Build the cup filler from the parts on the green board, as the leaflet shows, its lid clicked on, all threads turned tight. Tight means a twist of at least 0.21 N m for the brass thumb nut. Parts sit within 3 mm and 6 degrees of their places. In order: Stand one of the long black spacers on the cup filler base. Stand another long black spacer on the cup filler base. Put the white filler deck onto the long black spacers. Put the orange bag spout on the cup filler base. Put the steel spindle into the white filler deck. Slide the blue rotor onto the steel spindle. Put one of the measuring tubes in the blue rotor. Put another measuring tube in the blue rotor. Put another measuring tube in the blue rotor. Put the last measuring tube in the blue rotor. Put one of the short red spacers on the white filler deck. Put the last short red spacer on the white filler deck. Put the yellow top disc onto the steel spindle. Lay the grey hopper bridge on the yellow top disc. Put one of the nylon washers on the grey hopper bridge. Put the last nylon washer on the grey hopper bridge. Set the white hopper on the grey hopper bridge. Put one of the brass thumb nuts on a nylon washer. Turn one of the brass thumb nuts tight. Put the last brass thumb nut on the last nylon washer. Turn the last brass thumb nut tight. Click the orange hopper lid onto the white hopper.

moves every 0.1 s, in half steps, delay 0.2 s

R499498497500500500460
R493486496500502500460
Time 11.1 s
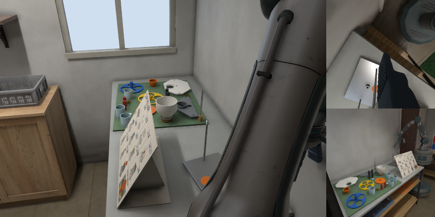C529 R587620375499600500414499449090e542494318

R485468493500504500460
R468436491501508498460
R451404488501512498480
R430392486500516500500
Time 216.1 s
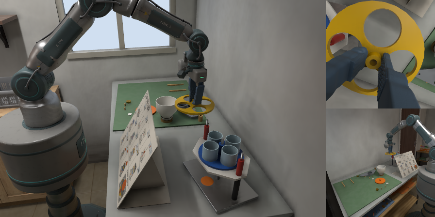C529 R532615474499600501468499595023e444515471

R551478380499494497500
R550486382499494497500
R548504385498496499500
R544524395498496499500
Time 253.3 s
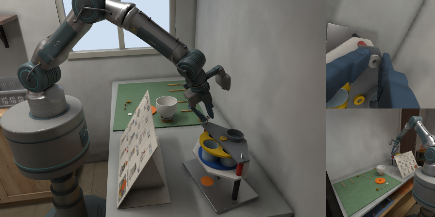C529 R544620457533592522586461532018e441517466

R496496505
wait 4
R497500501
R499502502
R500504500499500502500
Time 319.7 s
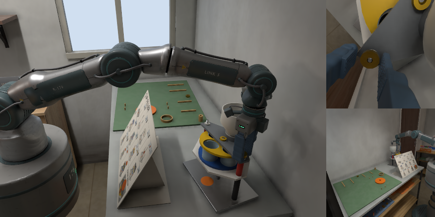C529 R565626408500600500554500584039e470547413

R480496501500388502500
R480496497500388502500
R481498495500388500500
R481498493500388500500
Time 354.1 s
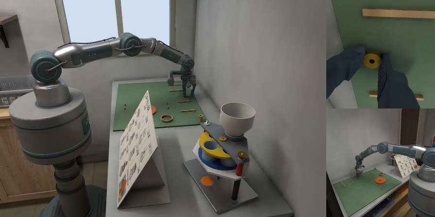C529 R532675612502598520401500513027e453573558

hold
R496476499
R495448493500502500500
R495418460500518500500
R491410420500536500500
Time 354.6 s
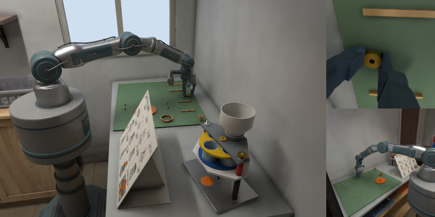C529 R532671612503598521401500514027e452568558

R491420386500554500500
R490442368501564502500
R489460361501568502500
R488466363498566501500
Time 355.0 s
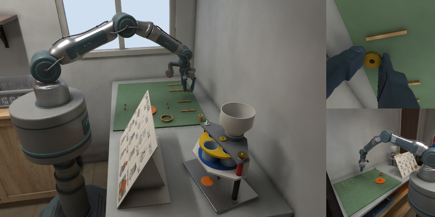C529 R530656591510598519412500548027e449542547

R489472392498554501500
R493480428499536501500
R497492465499518501500
R499496489
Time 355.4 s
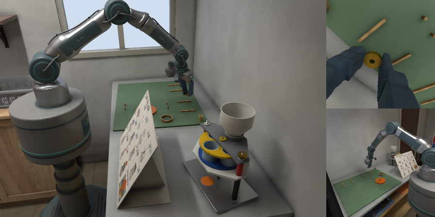C529 R528650569516598514437499578027e445529537

hold
hold
hold
R498490499e504498501
R498478499e504486501
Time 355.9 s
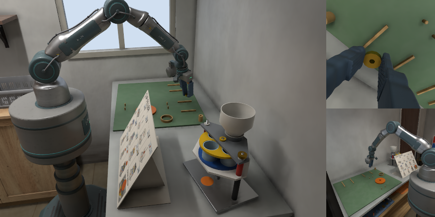C529 R528650567516598513439499579027e445529536

R498462499e504470501
R497450498e502460501
R497440498e500454500
R497444498e500458500
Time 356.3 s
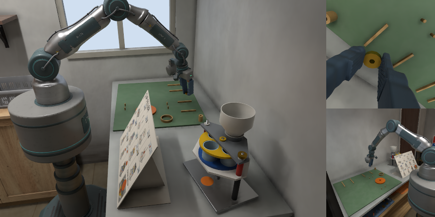C529 R528645567516598513439499579027e445522536

R498450499e502462501
R498456499e504466501
R498456499e504466501
R498458499e504466501
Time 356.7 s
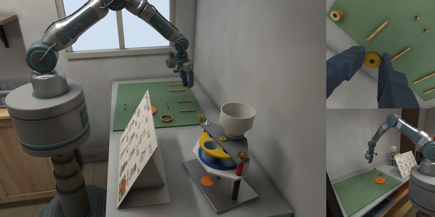C529 R528634567516598513439499579027e444512536

R498456499e504466501
R498456499e504466501
R498456499e504466501
R498460499e506466502
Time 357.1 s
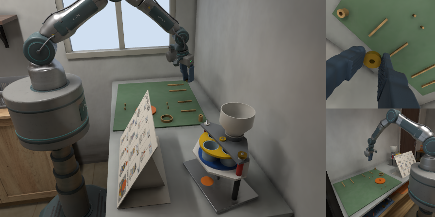C529 R528625567516598513439499579027e444504536

R497468498e508470503
R497482498
hold
hold
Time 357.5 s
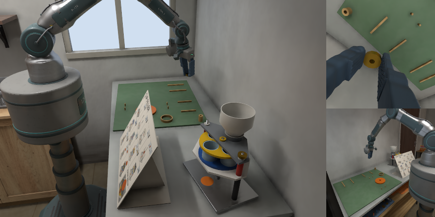C529 R528618567516598513439499579027e445497536

R498494499
hold
hold
B500497500
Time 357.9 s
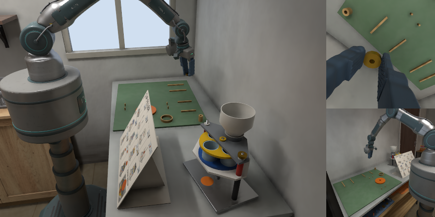C529 R528618567516598513439499579027e445497536

B500489500
B500478500
B500467500
B500458500
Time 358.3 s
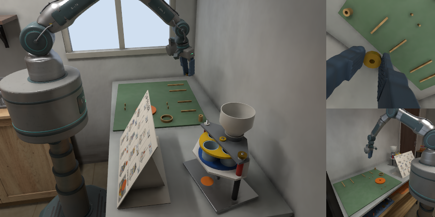C529 R529618565516598513439500579027e445497532

B500450500
B500442500
B500437499
B501433499
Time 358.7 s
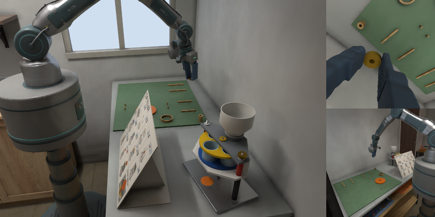C529 R532618546516598513439499579027e449497511

B501430499
B500429500
B500431500
B500434500
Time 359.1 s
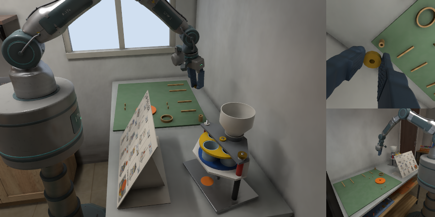C529 R537618517516598513439499579027e454497483

B500438499
B500444499
B500452500
B500460500
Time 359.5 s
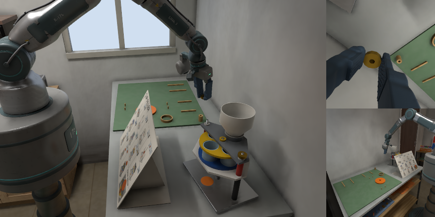C529 R541618490516598513439499579027e458497457

B500470500
R498496503498500499500 B500480500
B500491500
R496498505
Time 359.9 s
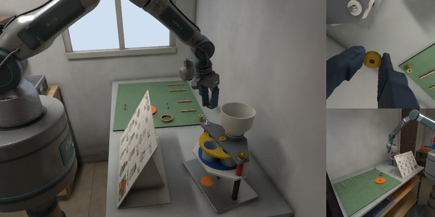C529 R544618474516598513439499579027e460497443

hold
hold
R498496496
hold
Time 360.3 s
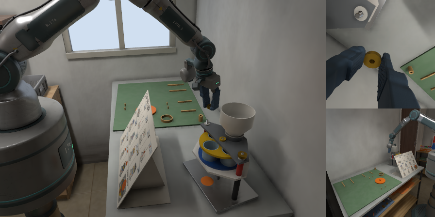C529 R544618474516598512439500579027e460497443

hold
hold
R497486488500506500500
R495472474500514500500
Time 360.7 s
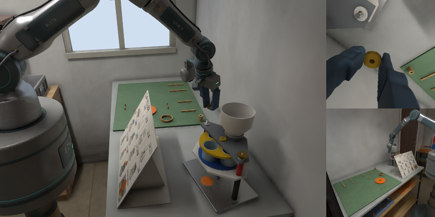C529 R544618474516598513439500579027e460497443

R493452452500524500500
R492444438500530500500
R492462441500528500500
R493494455500522500500
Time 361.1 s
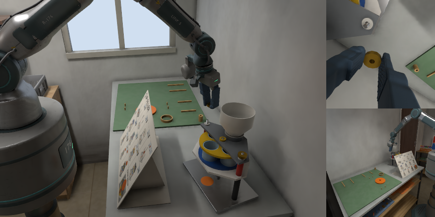C529 R543610465518598510452500588027e456490438

R497536479500512500500
R499560493
R498546499
R496514498
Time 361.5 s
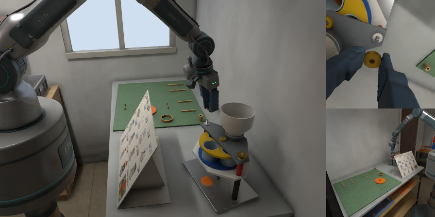C529 R543616459518598508462499592027e458492437

hold
R496496498
hold
R498502499
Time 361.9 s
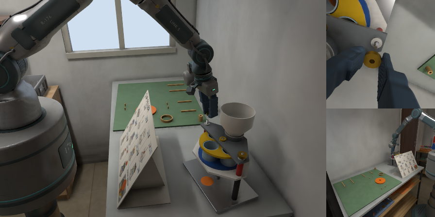C529 R542618459519598508461499592027e458493437

R494502498
R491504496
R491504496
R493504497
